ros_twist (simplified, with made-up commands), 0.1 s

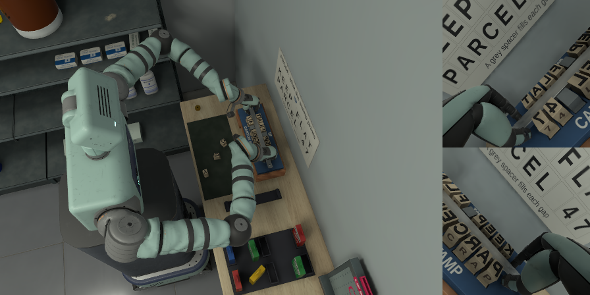R 538 22 79, 7 0 -100, 100 1 7, 6, tips 13 27 105, 13 51 106, 5 38 52. L 540 245 79, 7 0 -100, -100 0 -7, 6, tips 13 -25 104, 13 -50 106, 5 -38 53. Base. Camera 280 -512 1321, 7 45 -89, 97 -24 -4

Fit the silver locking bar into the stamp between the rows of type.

right_twist: {linear: {x: 0.000, y: 0.000, z: 0.000}, angular: {x: 0.00, y: 0.00, z: 0.00}}
right_gripper: {position: 0.006}
right_thumb: {thumb_x: 0.000, thumb_y: 0.000, thumb_z: 0.000}
right_index: {index_x: 0.000, index_y: 0.000, index_z: 0.000}
right_middle: {middle_x: 0.000, middle_y: 0.000, middle_z: 0.000}
left_twist: {linear: {x: 0.000, y: 0.000, z: 0.000}, angular: {x: 0.00, y: 0.00, z: 0.00}}
left_gripper: {position: 0.007}
left_thumb: {thumb_x: -0.001, thumb_y: 0.011, thumb_z: 0.001}
left_index: {index_x: 0.000, index_y: 0.000, index_z: 0.000}
left_middle: {middle_x: 0.000, middle_y: 0.000, middle_z: 0.000}
cmd_vel: {linear: {x: 0.000, y: 0.000}, angular: {z: 0.00}}
